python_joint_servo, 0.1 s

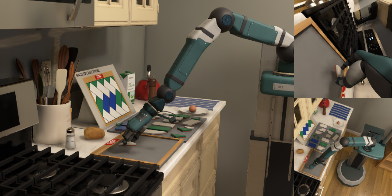R joints 57 64 85 -14 -41, 420 -573 57, -20 -42 -88, 90 -43 0, 17, tips 15 24 124, 15 68 126, 6 44 66. Torso joints 852. Base. Camera 1834 -82 540, -94 -28 -20, -29 96 3
arm.servo_j([0.995, 1.126, 1.479, -0.248, -0.721])
arm.gripper.move(0.017)
arm.move_thumb(0.015, 0.024, 0.124)
arm.move_index(0.015, 0.068, 0.126)
arm.move_middle(0.006, 0.044, 0.066)
torso.move(0.852)
base.move(0.000, 0.000, 0.000)

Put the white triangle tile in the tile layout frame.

arm.servo_j([0.997, 1.122, 1.483, -0.250, -0.722])
arm.gripper.move(0.002)
arm.move_thumb(0.015, 0.030, 0.123)
arm.move_index(0.016, 0.063, 0.125)
base.move(0.045, 0.000, 0.000)
